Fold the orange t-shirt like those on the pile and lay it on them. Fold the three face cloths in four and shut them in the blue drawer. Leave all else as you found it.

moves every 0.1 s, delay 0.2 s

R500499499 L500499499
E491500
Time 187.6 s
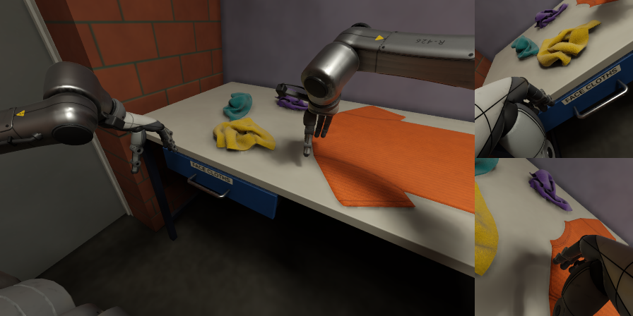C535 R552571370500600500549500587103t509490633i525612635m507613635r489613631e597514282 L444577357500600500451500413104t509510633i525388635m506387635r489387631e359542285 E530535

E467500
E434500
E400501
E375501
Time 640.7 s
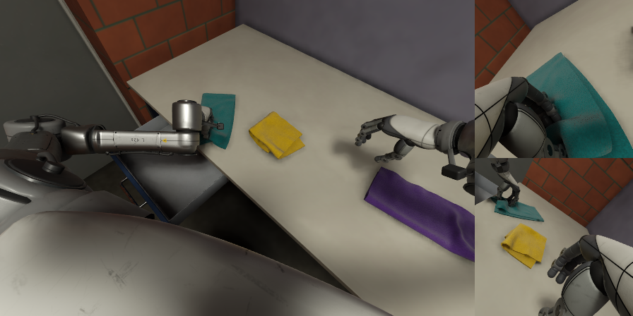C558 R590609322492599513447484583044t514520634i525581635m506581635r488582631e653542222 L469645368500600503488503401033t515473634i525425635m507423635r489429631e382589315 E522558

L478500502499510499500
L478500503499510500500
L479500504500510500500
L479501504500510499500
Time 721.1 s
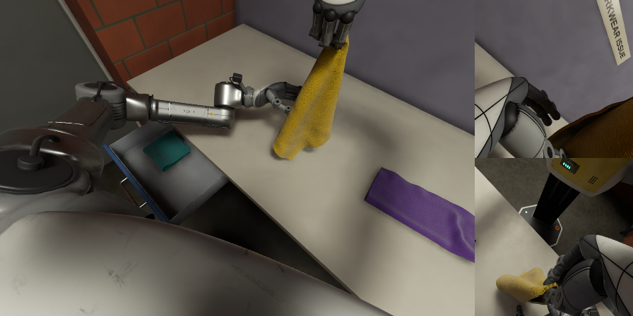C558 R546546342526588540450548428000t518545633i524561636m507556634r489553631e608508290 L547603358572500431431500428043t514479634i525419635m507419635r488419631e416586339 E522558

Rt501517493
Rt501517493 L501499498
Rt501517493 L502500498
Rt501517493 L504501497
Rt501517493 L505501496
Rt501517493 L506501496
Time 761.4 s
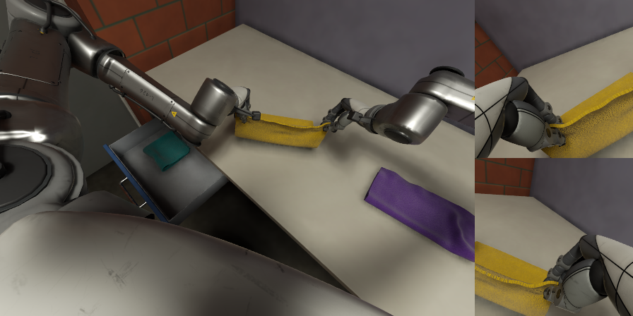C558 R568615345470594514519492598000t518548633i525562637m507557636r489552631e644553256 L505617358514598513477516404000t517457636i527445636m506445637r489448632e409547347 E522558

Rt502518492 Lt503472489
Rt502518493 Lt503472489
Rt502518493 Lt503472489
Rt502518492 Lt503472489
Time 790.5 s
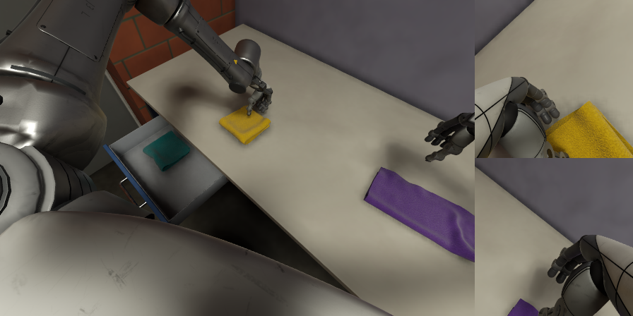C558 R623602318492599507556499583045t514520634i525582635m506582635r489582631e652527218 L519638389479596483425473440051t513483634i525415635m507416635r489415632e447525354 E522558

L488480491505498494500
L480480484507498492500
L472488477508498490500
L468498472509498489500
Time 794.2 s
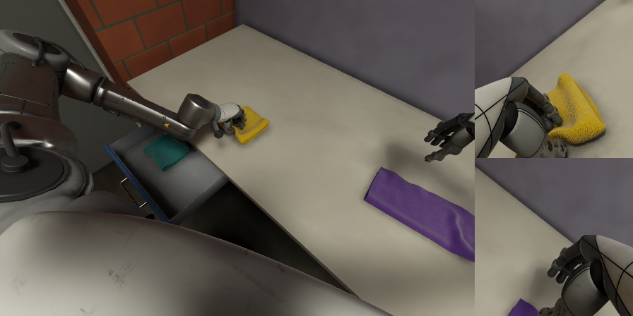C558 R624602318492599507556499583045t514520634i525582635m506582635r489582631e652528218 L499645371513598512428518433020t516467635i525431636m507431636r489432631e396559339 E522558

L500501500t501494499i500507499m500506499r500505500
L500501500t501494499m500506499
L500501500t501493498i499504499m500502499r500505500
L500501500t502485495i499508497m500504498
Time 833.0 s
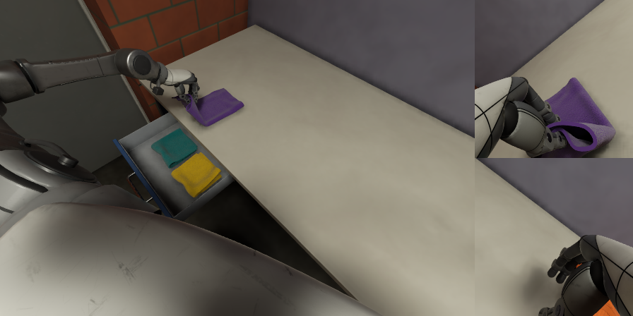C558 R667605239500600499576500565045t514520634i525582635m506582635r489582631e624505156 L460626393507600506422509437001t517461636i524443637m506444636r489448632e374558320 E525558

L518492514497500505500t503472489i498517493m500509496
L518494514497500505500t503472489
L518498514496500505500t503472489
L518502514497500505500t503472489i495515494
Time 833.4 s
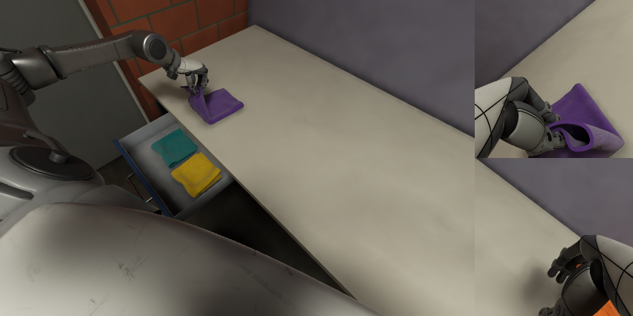C558 R667605239500600499576500565045t514520634i525582635m506582635r489582631e624505156 L468623399501600500422501437000t517460636i527444636m507443636r489448632e383560329 E525558

L518506513497500505500t503473489
L517509513497500505500t503473489
L517511513497500504500t503473490
L517512513496500504500t503473490
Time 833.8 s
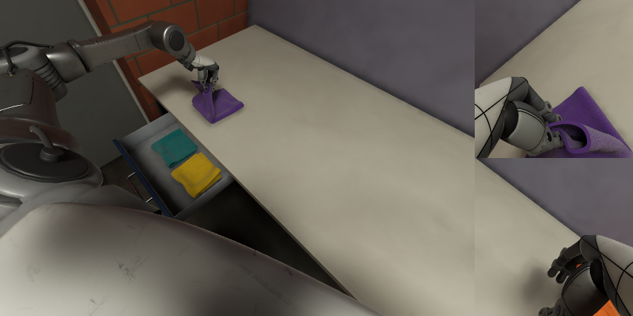C558 R667605239500600499576500565045t514520634i525582635m506582635r489582631e624505155 L475626405493600494422491438000t517460636i526443636m507444636r489448632e394564338 E525558

L516512513497500505500t503472490
L516513513497500505500t503472489
L516515512497500505500t503472489i496516494
L515516511497500505500t503472489
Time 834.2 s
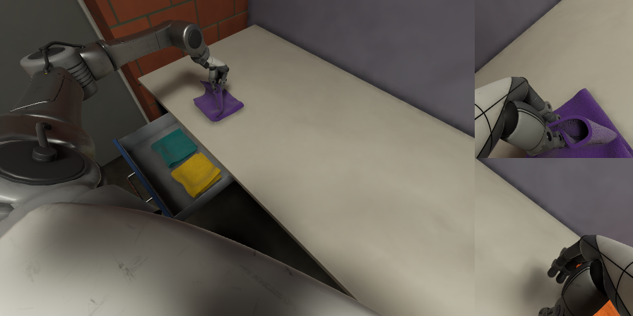C558 R667605239500600499576500565045t514520634i525582635m506582635r489582631e623505155 L482631411487598488423482439000t517460636i525443636m507444636r489448632e406568345 E525558

L514514510498500504500t503472489
L512511509498500503500t504472489m499509496
L510508508499500502500t504472489
L508506506500500502500t504472489
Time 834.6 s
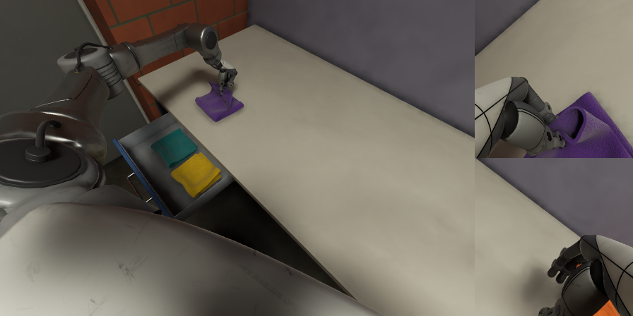C558 R667605239500600499576500565045t514520634i525582635m506582635r489582631e623505155 L489638416480597483424474440000t517460636i525444636m507444636r489448632e419571349 E525558

L505503504t504471489
L502501503500500501500t504471489
L501500501t504471489
Lt504471489
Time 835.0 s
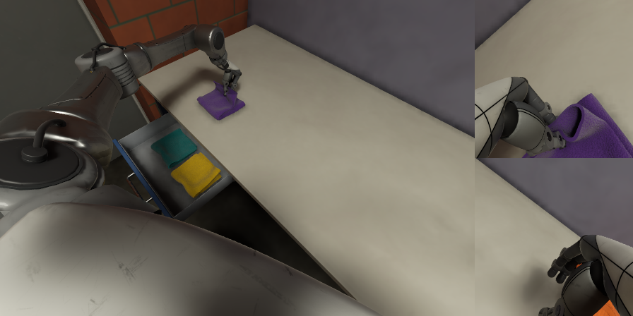C558 R667605239500600500576500565045t514520634i525582635m506582635r489582631e623505155 L491640418479596483425472440000t517461636i525444636m507444636r489448632e424572351 E525558

Lt504471489
Lt504471489
Lt504471489
Lt504471489
L498499499t504471489
Lt504471489
Lt504471489
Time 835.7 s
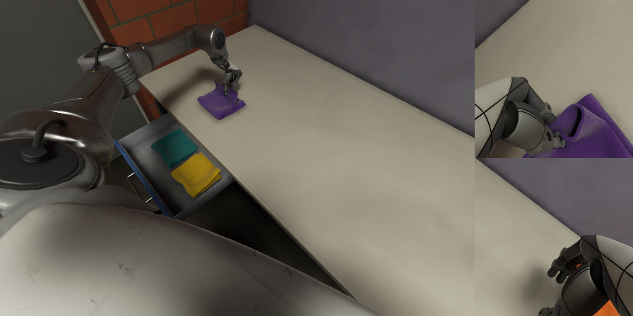C558 R667605239500600500576500565045t514520634i525582635m506582635r489582631e623505155 L491640418478596483425472440000t517461636i525444636m507444636r489448632e425571351 E525558

Lt504471489
Lt504471489
Lt504471489
L500499499t504471489
L501499497t504471489
L502499496t504471489
L502499496t504471489
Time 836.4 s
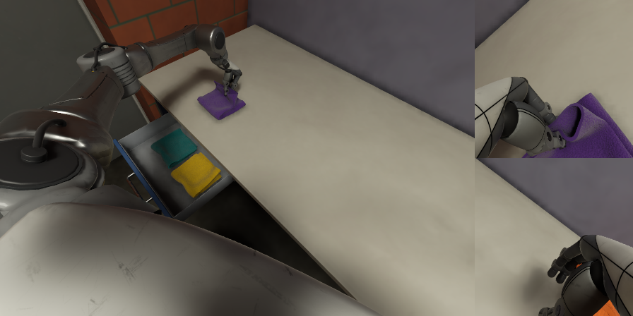C558 R667605239500600500576500565045t514520634i525582635m506582635r489582631e623505155 L491640418478596483425472440000t517461636i525444636m507444636r489448632e425571351 E525558

L502498497t503474490i498513495m499508496r500499500
L503498498t502485494i500501499m499501497r499494500
L503498499t501492498i499501499m499500499r500495500
L503498500t500499498i499492500m500495499r500492500
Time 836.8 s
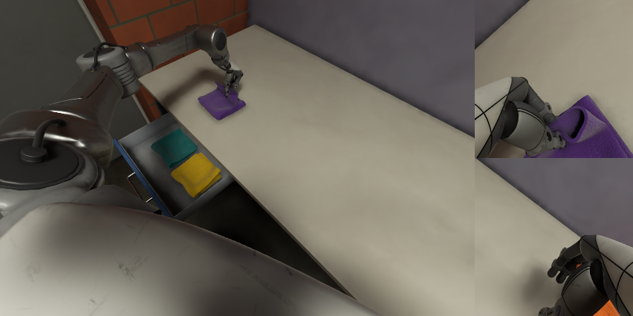C558 R667605239500600500576500565045t514520634i525582635m506582635r489582631e623505155 L492640417478596483425472440001t516461636i526445636m507444636r489447632e425571351 E525558

L502498502t501495498i500495500m500499499r500498500
L502498502t501498498i500492499m500496499r500496500
L502499502t501497499i500499498m500499500r500499500
L502499502t500501499i500497497m500496500r500495500
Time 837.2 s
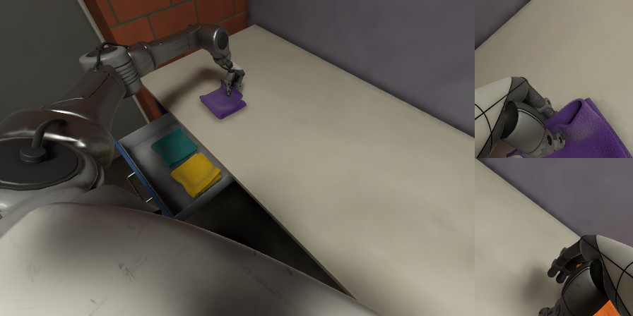C558 R667605239500600500576500565045t514520634i525582635m506582635r489582631e623505155 L494639417478596483425472440004t517460634i525438636m506440635r489441632e426571351 E525558

L502499502t500502499i500499499m500496500
L502499501t499507500i500495501m500493500r500493500
L502499501i500497501m500497500r500496500
L502499501t499507501i500495501m500495501r500494500
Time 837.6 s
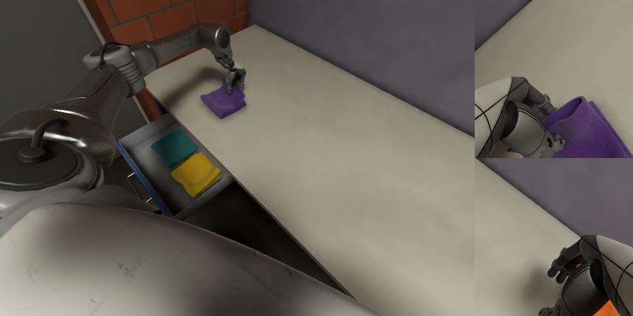C558 R667605239500600500576500565045t514520634i525582635m506582635r489582631e623505155 L495639419478596483425472440014t516463634i525434635m506433635r489434632e428571352 E525558

L502499501m500497500
L502499502t499506500i500494500m500494500r500494500
Lt499508500i500493500m500492500r500492500
Lt498510500i500490500m500490500r500490500
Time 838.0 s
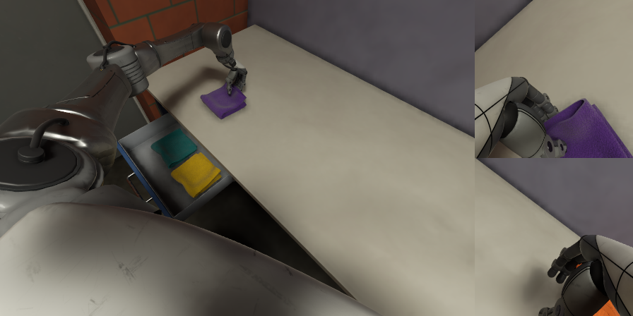C558 R667605239500600500576500565045t514520634i525582635m506582635r489582631e623505155 L497639420478596483425472440026t515470634i525428635m506428635r489427632e430571352 E525558

Lt498511500i500489500m500490500r500489500
Lm500492500
Lt499505500
hold
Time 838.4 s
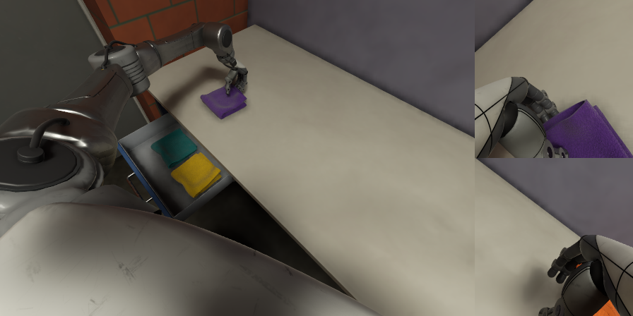C558 R667605239500600500576500565045t514520634i525582635m506582635r489582631e623505155 L497639420478596483425472440048t513481634i525417635m506417635r489416632e430571352 E525558

hold
L501499501
L503499502t500501500i500499500r500499500
L505499503
L505499504
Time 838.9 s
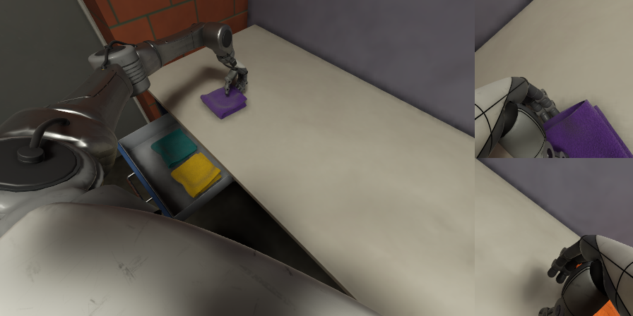C558 R667605239500600500576500565045t514520634i525582635m506582635r489582631e623505155 L497639420478596483425472440052t513483634i525416635m506415635r489415632e432571353 E525558

L504498504501500499500
L503494503
L502487501501500498500
L500481500502500497500
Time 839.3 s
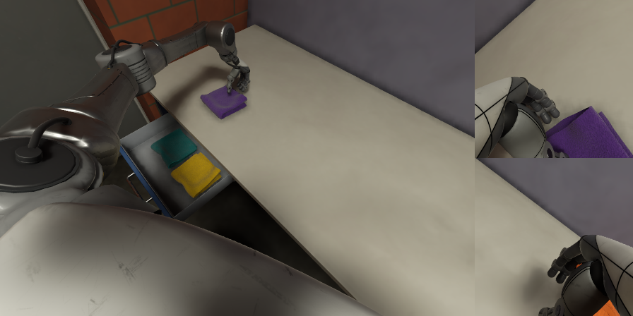C558 R667605239500600500576500565045t514520634i525582635m506582635r489582631e623505155 L499639422479596483425473440053t513484634i525415635m506415635r489414632e434571353 E525558

L493476495504500496500
L485476489505500494500t500499500i500501500
L478482483506500492500r500501500
L473490479507501490500
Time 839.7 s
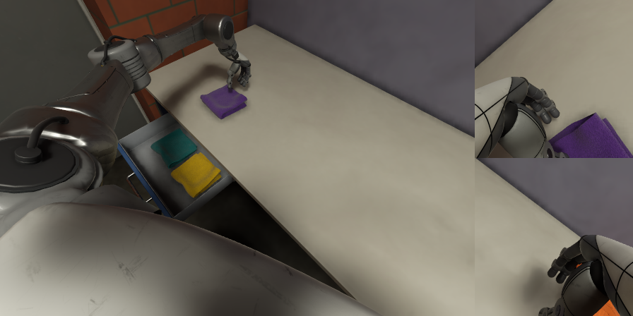C558 R667605239500600500576500565045t514520634i525582635m506582635r489582631e623505155 L498630421484598488424479439053t513484634i525415635m506415635r489414632e424568352 E525558

L468497474507501489500
L465502471508500489500
L467505472508500489500
L471507475507500489500
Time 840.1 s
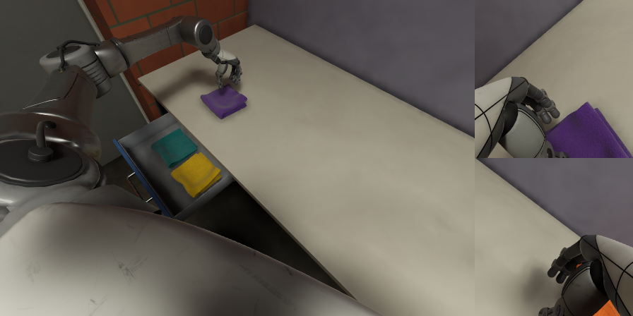C558 R667605239500600500576500565045t514520634i525582635m506582635r489582631e623505155 L486627411499600501422500438051t513483634i525416635m506415635r489415632e400568341 E525558

L477510481505500491500
L483513486503500494500
L489513491502500497500
L493510495501500498500
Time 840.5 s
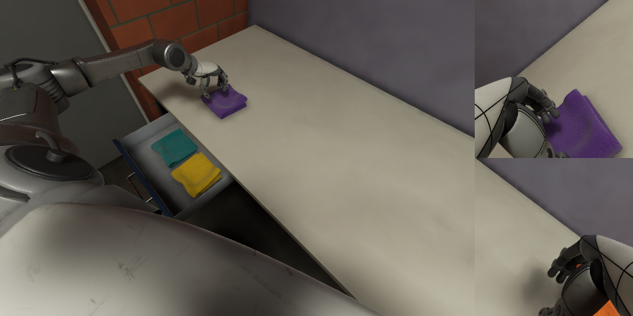C558 R667605239500600500576500565045t514520634i525582635m506582635r489582631e624505156 L477631403512599510422515439051t513483634i525416635m506415635r489415632e386571330 E525558

L497505497
hold
hold
L500504500
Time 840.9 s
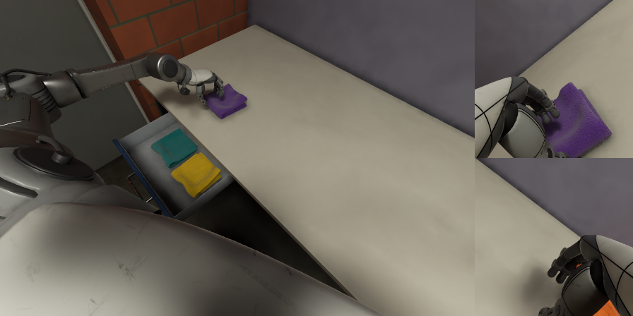C558 R667605239500600500576500565045t514520634i525582635m506582635r489582631e624505155 L475634402514599510423517439051t513483634i525416635m506415635r489415632e385572328 E525558

L500508501
L500512501
L501515501
L501515500
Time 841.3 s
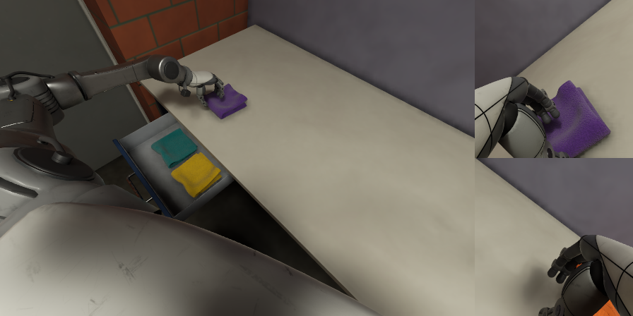C558 R667605239500600500576500565045t514520634i525582635m506582635r489582631e624505156 L476637403513599510423517439051t513483634i525416635m506415635r489415632e386574328 E525558

L500512500
L499511499
L499509499
L499506499
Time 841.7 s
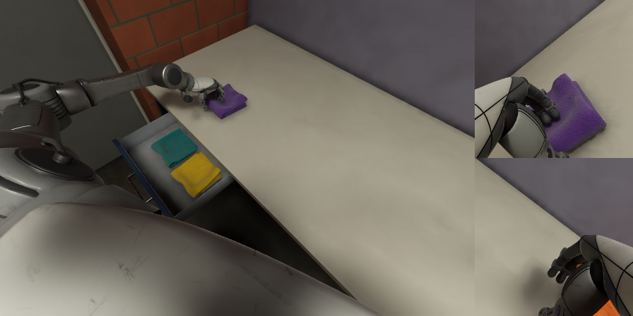C558 R667605239500600500576500565045t514520634i525582635m506582635r489582631e624505155 L476643403514599510423517439051t513483634i525416635m506415635r489415632e387578327 E525558

L500504499
hold
hold
Li500499500
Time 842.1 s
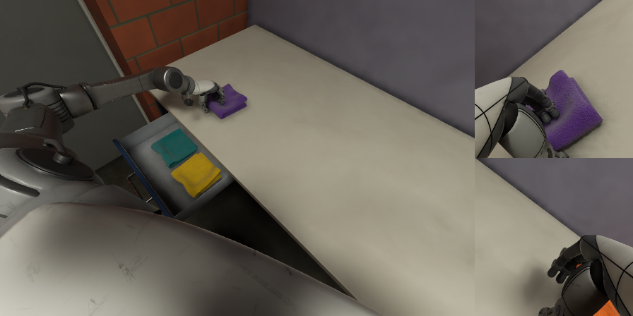C558 R667605239500600500576500565045t514520634i525582635m506582635r489582631e624505156 L476645403514598511423517439051t513483634i525416635m506415635r489415632e388580327 E525558

Lm500501500
L499501500500500500500t500498500i500501500m500502500r500502500
L499500500t500497500m500501500r500504500
L500500500t501491499i500504500m500502500r500505500
Lt501485497i499508499m500504499r500504500
L500500500t502479495i499512498m500507499r500504500
Lt500503501i500501501m500502501r500502500
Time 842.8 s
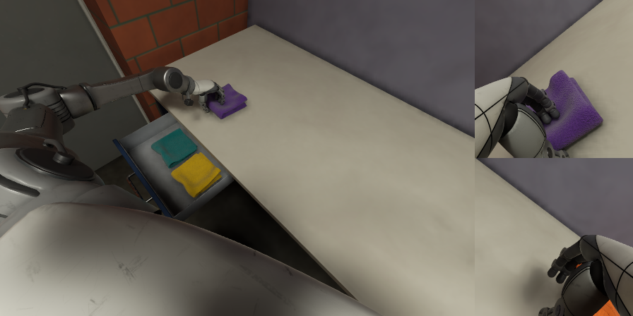C558 R667605239500600500576500565045t514520634i525582635m506582635r489582631e624505156 L476645403514598511423518439044t514477634i525418635m506417635r489419632e388580327 E525558

Lt498508502i500500501m500503501
L500500499t499502501i500502500m500501500r500504500
Lt501489498i500506499m500503499
Lt501488498
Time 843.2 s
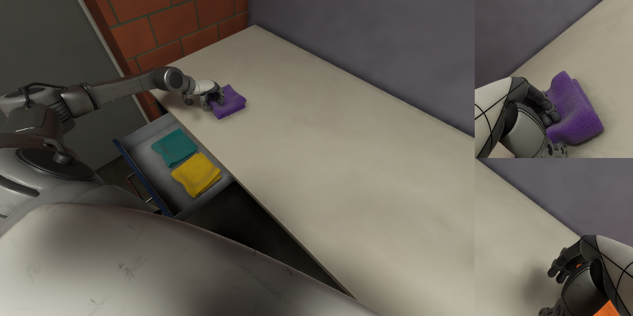C558 R667605239500600500576500565045t514520634i525582635m506582635r489582631e624505156 L476645403514598511423518439036t515474634i524423635m506421635r489422632e388580328 E525558

Lt500492498i500505499m500503500r500503500
L499500500t500493499i499506499m500503500
L500500500t500493498i499507499m500504500r500503500
L500501500t500489497i499509498m500505499r500503499
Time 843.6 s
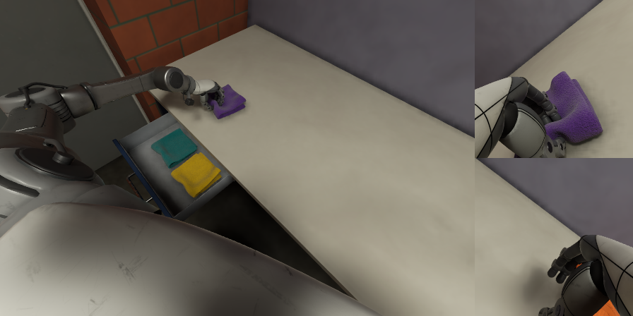C558 R667605239500600500576500565045t514520634i525582635m506582635r489582631e624505156 L476645403514598511423518439021t517463632i525427635m506424634r489426632e388580328 E525558

L500501500t500491497r500503499
Lt499495499i500506499m500503500r500503500
Lt499495499r500503500
Lt500490497i500508498m500504499
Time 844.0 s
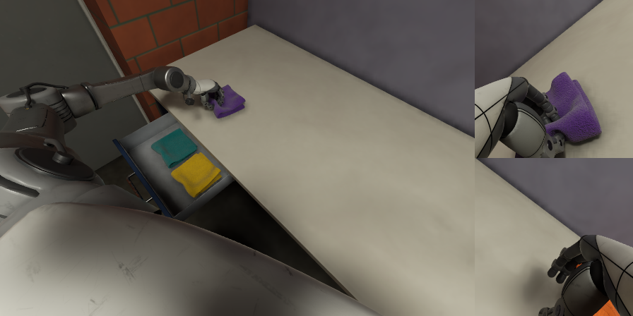C558 R667605239500600500576500565045t514520634i525582635m506582635r489582631e624505156 L477645404514598511423518439015t517459631i524430634m506427634r489429632e388580328 E525558

Lt500489496i499509498m500505499r500503500
L500501500t500488496i499510497r500503500
Lt500489496m500505499
L500501500t500489496r500503499
L500501500t500489496
L501501500t500489496
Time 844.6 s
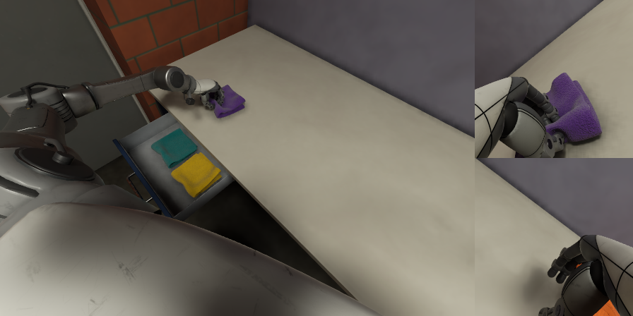C558 R667605239500600500576500565045t514520634i525582635m506582635r489582631e624505156 L477645404514598511423518439011t517458631i524432634m506429634r489431632e389580328 E525558

Lt500488496i499509498
L500501500t500488496m500504499
L500501500t500488496
Lt500487496i499510497r500503500
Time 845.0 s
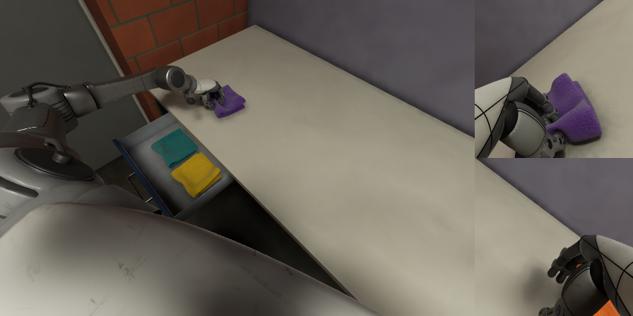C558 R667605239500600500576500565045t514520634i525582635m506582635r489582631e624505156 L478645404514598511423518439011t517458632i524432635m506430634r489432632e389580328 E525558

Lt501487496m500505499
Lt501487495
Lt501487495i499511497r500503499
Lt501486495
Lt501487495
Lt501486495
Lt501486495m500505499
Lt501486495
Lt501486495r500503500
L499501499t501485495m500505498
L497500498t501485495
L494498496t501485494i499511496r500503499
L489497493t501485494i499512496m500506498r500504499
L485496490t501485494
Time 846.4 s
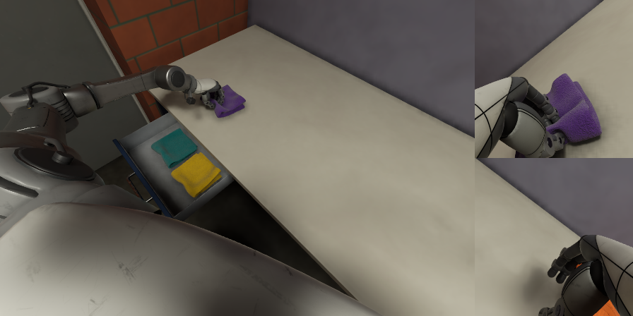C558 R667605239500600500576500565045t514520634i525582635m506582635r489582631e624505156 L477644404514598511423517439010t517458632i524432635m506431635r488433632e388580328 E525558

L482496488500499500500t501485494
L480498487t501485494
L478499486500499500500t501485494
L477500485500498500500t501485494
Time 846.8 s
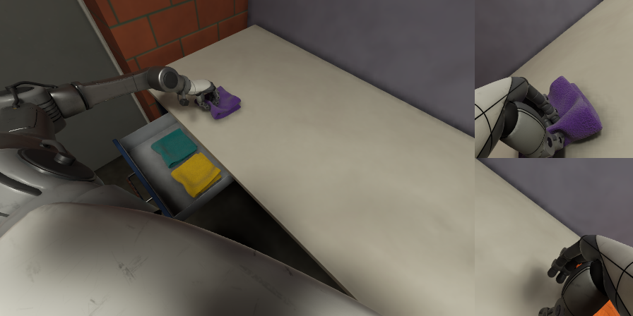C558 R667605239500600500576500565045t514520634i525582635m506582635r489582631e624505155 L471643400514598511423517438009t517457632i524432635m506431635r488434632e382576323 E525558

L476500483t501485494
L476499483500499500500t501485494
L476499482500498500500t501485494
L477500482t501485494
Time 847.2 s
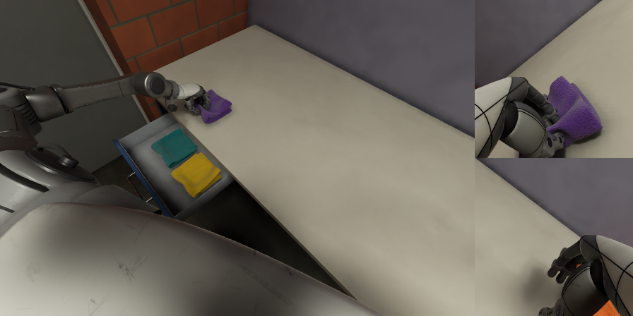C558 R667605239500600500576500565045t514520634i525582635m506582635r489582631e624505156 L461643393513598511425517437010t517457632i524432635m506431635r488434632e374571316 E525558

L478500483500499499500t501485494
L478501484t501485494
L479501484t501485494
L480502483t501485494
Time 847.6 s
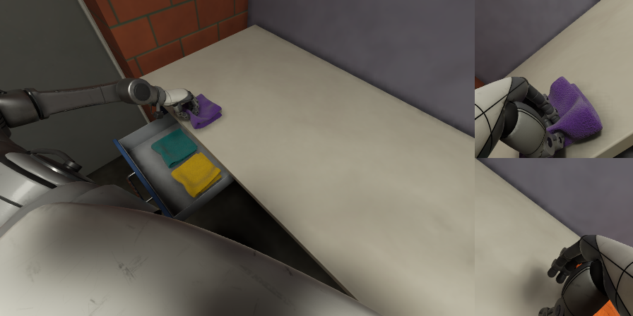C558 R667605239500600500576500565045t514520634i525582635m506582635r489582631e624505156 L451643386514598512426518435009t517457632i524432635m506431635r488434632e368567308 E525558

L481503483501499499500t501485494
L481504483t501485494
L482504484500500499500t501485494
L483505485500501499500t501485494
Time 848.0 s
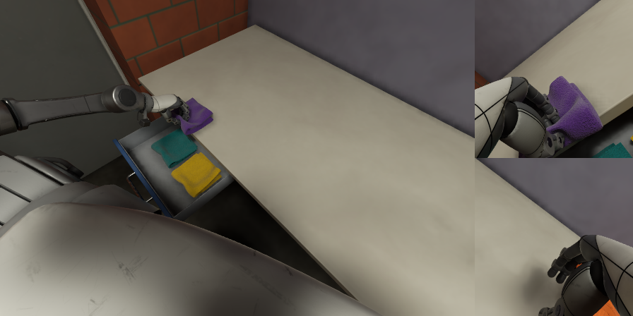C558 R667605239500600500576500565045t514520634i525582635m506582635r489582631e624505156 L442644379514598513427520435010t517457632i524432635m506431635r488434632e362565299 E525558

L485506487501500499500t501485494
L488507489t501485494
L490508491501500499500t501486494
L491510492502500498500t501486494
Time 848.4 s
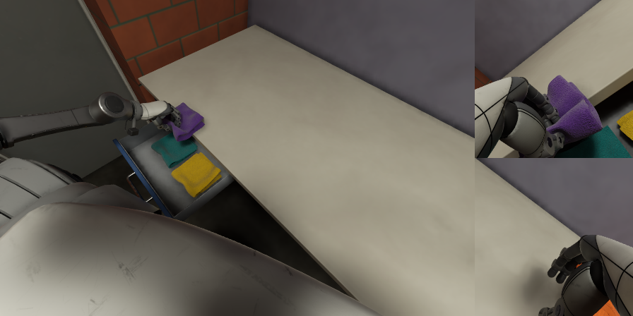C558 R667605239500600500576500565045t514520634i525582635m506582635r489582631e624505156 L436646374516598514427521435009t517457632i524432635m506431635r488434632e360569290 E525558

L491512492502500498500t501486494
L492514492501500498500t501486495
L493513492501500498500t501486495
L493512493502500499500t501486495
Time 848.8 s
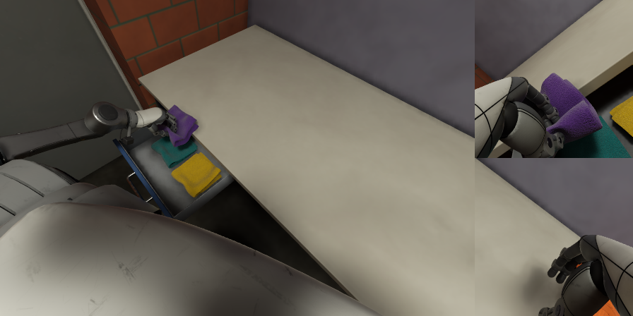C558 R667605239500600500576500565045t514520634i525582635m506582635r489582631e624505156 L433651371518597516427524436009t517457632i524432635m506431635r488434632e360578282 E525558

L493512493502500499500t501486495
L493511494t501486495
L494511494501500499500t501486495e506519484
L494510494501500498500t501486495e507520484
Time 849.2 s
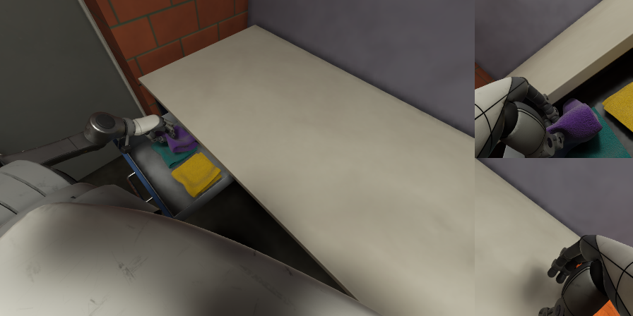C558 R667605239500600500576500565045t514520634i525582635m506582635r489582631e624505156 L430656368520596518428527436009t517457632i524432635m506431635r488434632e361586275 E525558

L495508495t501486495
L497506497501500499500t501486495
L498503498t501486495
Lt501486495
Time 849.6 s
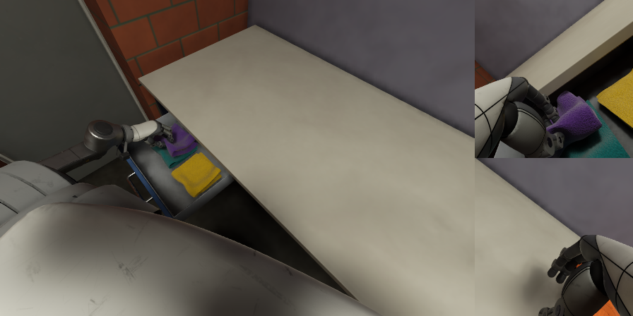C558 R667605239500600500576500565045t514520634i525582635m506582635r489582631e624505156 L428660367522596519428529437009t517457632i524432635m506431635r488434632e363592270 E525558

Lt501486495
Lt501486495
Lt501486495
Lt501486495
Lt501486495
Lt501486495
Lt501486495
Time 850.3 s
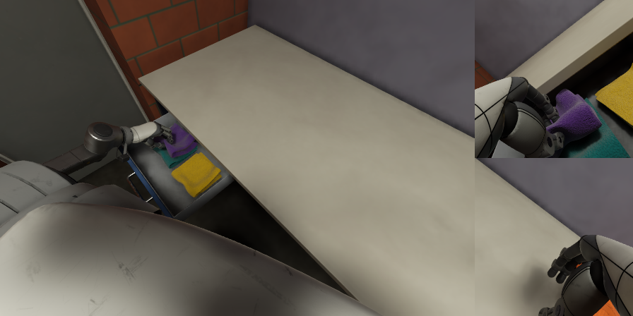C558 R667605239500600500576500565045t514520634i525582635m506582635r489582631e624505156 L427661366522596519428529437009t517457632i524432636m507431635r488434632e364593270 E525558

Lt501486495
Lt501486495
Lt501486495
Lt501486495
Lt501486495
Lt501486495i499513496
Lt501486495
Lt501486495m500506498
Lt501485495
Lt501485495
L500500498500500501500t501485494r500503499
L499501497499500502500t501485494i499514496m500507498r500504499
L498503496498500502500t501485494
L497504496498500503500t501485494
L497505496498500503500t501484494
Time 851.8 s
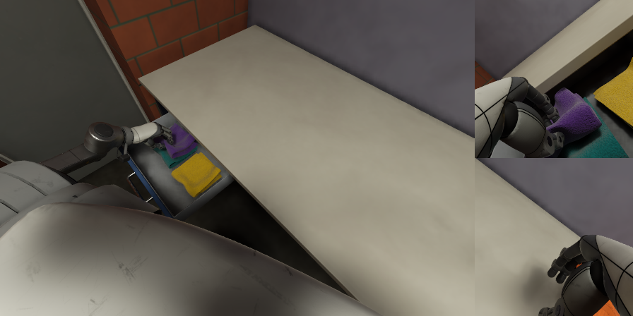C558 R667605239500600500576500565045t514520634i525582635m506582635r489582631e624505156 L427662365520596517428527436009t517457633i525433636m507432636r488435632e363591271 E525558

L498505496497500503500t501484494
L498505497497500504500t501483493
L498504497497500504500t501483493m499507497r500504499
L498503497497500503500t501483493i498513495
